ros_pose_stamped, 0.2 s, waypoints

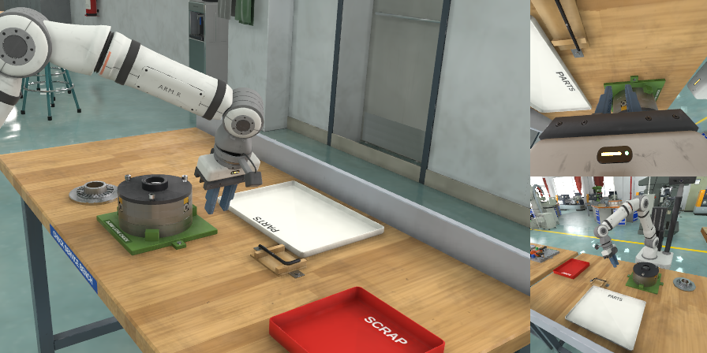R 589 -102 113, -2 38 -92, -100 -7 0, 23. Camera 98 -1075 580, 49 80 -35, 86 -51 4
pose: {position: {x: 0.5891, y: -0.1024, z: 0.1128}, orientation: {x: -0.718, y: 0.668, z: 0.142, w: 0.135}}
gripper: {position: 0.0231}

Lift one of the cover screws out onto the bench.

pose: {position: {x: 0.5559, y: -0.0581, z: 0.1261}, orientation: {x: -0.726, y: 0.676, z: 0.090, w: 0.087}}
